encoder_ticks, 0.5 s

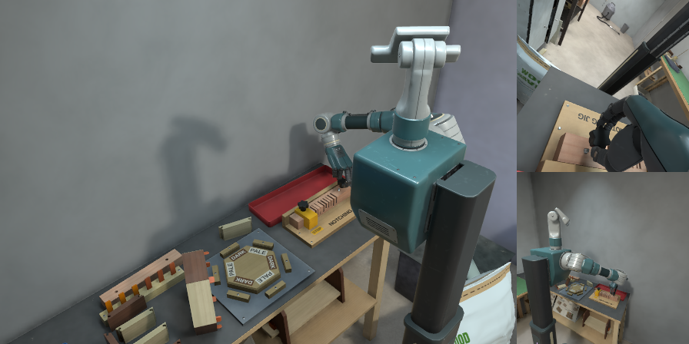R joints 55 46 -70 65 91 -106 -147, 465 -318 108, -1 0 -100, -96 29 0, 28, tips 14 25 124, 22 69 125, 5 68 125, -10 43 56, -22 42 51. Torso joints 811. Base. Camera -408 822 1186, 62 -52 -59, -67 -74 -5
2677,2577,1252,2782,3086,841,380,28,14,25,124,22,69,125,5,68,125,-10,43,56,-22,42,51,811,0,0,2048

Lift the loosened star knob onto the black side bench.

2554,2715,1345,2921,3214,987,653,14,18,64,107,20,45,117,5,48,116,-10,43,56,-22,42,51,812,0,0,2048
